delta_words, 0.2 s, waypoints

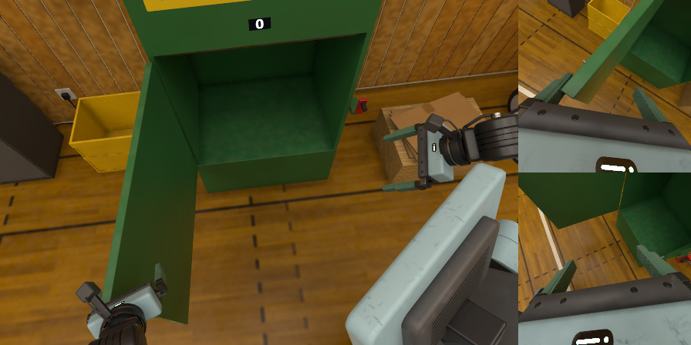R 263 629 363, -65 73 22, 16 -15 98, 110. L -293 676 115, -32 73 61, 89 0 46, 110. Camera 1567, -4 88 48, 100 5 0

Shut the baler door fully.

R down 13 away 8 tipnear 1 cw 2 tipright 2 L right 58 away 9 tipnear 3 cw 3 tipright 2
